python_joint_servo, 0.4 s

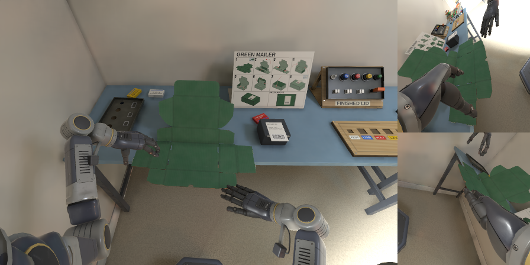R joints 23 -17 -1 105 47 -80 -83, 329 -150 810, 10 15 -98, 55 81 18, 30, tips 56 104 74, 27 143 97, 4 154 102, -18 146 97, -39 120 88. L joints 34 28 -13 87 51 -106 -73, 464 237 933, 4 -8 -100, -36 93 -9, 96, tips 15 12 123, 21 -102 125, 4 -107 125, -12 -108 121, -28 -104 102. Torso joints 644. Base. Camera 105 0 1503, 66 4 -75, 6 -100 0
right.servo_j([0.399, -0.300, -0.022, 1.835, 0.813, -1.388, -1.446])
right.gripper.move(0.030)
right.move_thumb(0.056, 0.104, 0.074)
right.move_index(0.027, 0.143, 0.097)
right.move_middle(0.004, 0.154, 0.102)
right.move_ring(-0.018, 0.146, 0.097)
right.move_little(-0.039, 0.120, 0.088)
left.servo_j([0.594, 0.482, -0.235, 1.513, 0.891, -1.849, -1.268])
left.gripper.move(0.096)
left.move_thumb(0.015, 0.012, 0.123)
left.move_index(0.021, -0.102, 0.125)
left.move_middle(0.004, -0.107, 0.125)
left.move_ring(-0.012, -0.108, 0.121)
left.move_little(-0.028, -0.104, 0.102)
torso.move(0.644)
base.move(0.000, 0.000, 0.000)

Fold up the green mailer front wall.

right.servo_j([0.400, -0.303, -0.019, 1.837, 0.815, -1.391, -1.450])
right.move_index(0.027, 0.144, 0.097)
right.move_ring(-0.018, 0.147, 0.096)
right.move_little(-0.040, 0.123, 0.085)
left.servo_j([0.594, 0.478, -0.235, 1.522, 0.891, -1.852, -1.265])
left.move_thumb(0.015, 0.013, 0.123)
left.move_index(0.021, -0.106, 0.124)
left.move_ring(-0.013, -0.107, 0.121)
left.move_little(-0.029, -0.104, 0.102)
base.move(0.000, 0.000, 0.001)
